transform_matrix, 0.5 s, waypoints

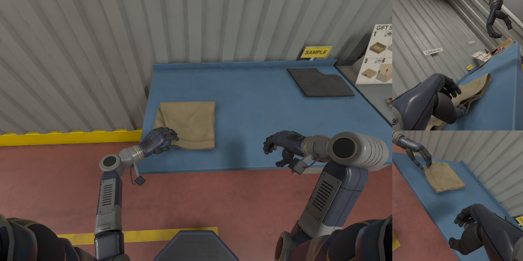R 374 -254 953, 0 0 -100, 91 41 0, 34, tips 15 22 124, 21 71 125, 4 71 125, -12 72 121, -27 74 109. L 489 96 862, 47 -57 -68, -43 52 -74, 28, tips 15 -25 124, 21 -68 125, 4 -69 125, -12 -68 122, -28 -70 109. Base. Head 0 53. Camera 107 0 1447, 61 0 -80, 0 -100 0
right matrix: -0.412 0.911 -0.001 0.374 0.911 0.412 -0.001 -0.254 0.000 -0.002 -1.000 0.953; gripper: 0.034; thumb: 0.015 0.022 0.124; index: 0.021 0.071 0.125; middle: 0.004 0.071 0.125; ring: -0.012 0.072 0.121; little: -0.027 0.074 0.109
left matrix: -0.772 -0.427 0.470 0.489 -0.635 0.523 -0.568 0.096 -0.004 -0.737 -0.675 0.862; gripper: 0.028; thumb: 0.015 -0.025 0.124; index: 0.021 -0.068 0.125; middle: 0.004 -0.069 0.125; ring: -0.012 -0.068 0.122; little: -0.028 -0.070 0.109
base: 0.000 0.000 0.000
head: 0.001 0.918

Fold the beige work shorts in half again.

right matrix: -0.417 0.909 -0.008 0.374 0.909 0.417 -0.004 -0.254 -0.001 -0.009 -1.000 0.952; index: 0.021 0.073 0.125
left matrix: -0.772 -0.427 0.470 0.485 -0.635 0.523 -0.568 0.102 -0.004 -0.737 -0.676 0.862; gripper: 0.027; thumb: 0.015 -0.026 0.124; index: 0.021 -0.067 0.125; middle: 0.004 -0.068 0.125
head: 0.002 0.917
